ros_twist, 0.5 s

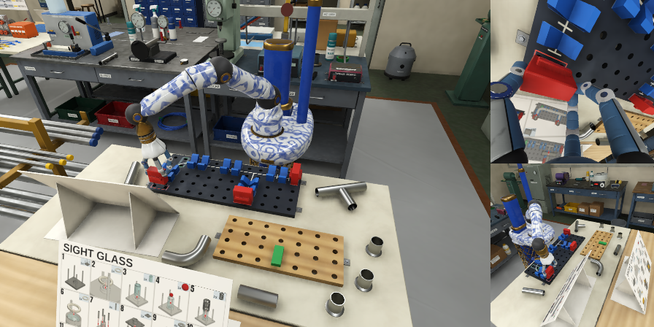R 503 -315 98, -2 22 -98, 3 98 22, 48, tips 0 -79 145, 8 5 147, -7 5 146. Base. Camera 1297 224 818, -77 -21 -60, -25 97 -1

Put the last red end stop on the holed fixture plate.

twist: {linear: {x: -0.001, y: -0.002, z: -0.009}, angular: {x: 0.00, y: 0.00, z: 0.02}}
gripper: {position: 0.033}
thumb: {thumb_x: 0.000, thumb_y: 0.000, thumb_z: 0.000}
index: {index_x: 0.000, index_y: 0.000, index_z: 0.000}
middle: {middle_x: 0.000, middle_y: 0.000, middle_z: 0.000}
cmd_vel: {linear: {x: 0.000, y: 0.000}, angular: {z: 0.000}}
